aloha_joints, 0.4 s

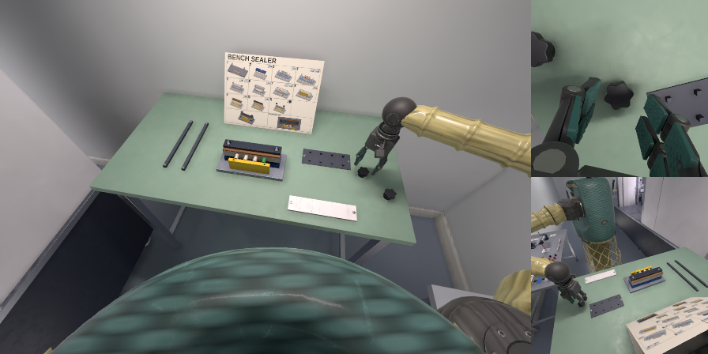R joints 77 74 92 116 -98 -82 -92, 620 -418 70, 1 0 -100, 71 70 1, 56. Torso joints 716. Base. Head -3 54. Camera 123 -5 695, 59 -3 -81, -5 -100 0
[1.350, 1.295, 1.613, 2.029, -1.703, -1.439, -1.605, 0.50, 0.716, 0.000, 0.000, 0.000, -0.055, 0.940]

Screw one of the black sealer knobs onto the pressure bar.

[1.330, 1.280, 1.575, 2.013, -1.734, -1.403, -1.599, 0.50, 0.716, 0.000, 0.000, 0.000, -0.055, 0.940]
